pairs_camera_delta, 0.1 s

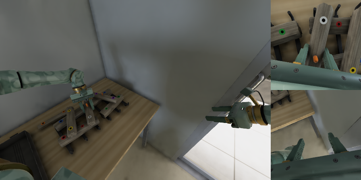R 357 110 457, -46 18 87, 75 -44 49, 66. L -284 116 599, 17 91 38, -88 31 -35, 39. Base. Head 20 41. Camera 578, 0 -75 -66

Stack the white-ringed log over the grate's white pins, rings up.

R: position x=+0 y=+0 z=+0 | L: position x=+0 y=+0 z=-1 rotation rx=+0.0 ry=+0.1 rz=+0.1 grip=-10 | head pan=-0.1 tilt=+0.0
